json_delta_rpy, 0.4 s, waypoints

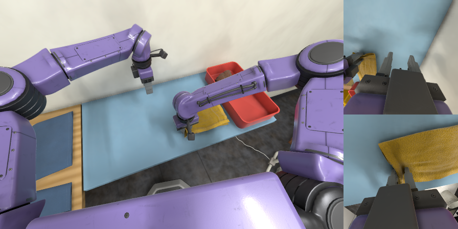R 385 -125 796, 2 -9 -100, 17 -98 9, 22. L 559 20 923, 0 0 -100, 98 18 0, 44. Base. Head -10 58. Camera 117 -11 1381, 52 -9 -85, -17 -99 0

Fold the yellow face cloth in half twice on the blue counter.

{"right": {"position": {"x": 1.5, "y": -11.3, "z": -4.5}, "rotation": {"roll": 0.0, "pitch": 0.5, "yaw": 0.0}, "grip": 0.06}, "left": {"position": {"x": 0.9, "y": -0.3, "z": -0.3}, "rotation": {"roll": 0.0, "pitch": 0.1, "yaw": 0.0}}, "base": {"forward": -0.1, "left": 0.0, "turn_left": -0.1}}
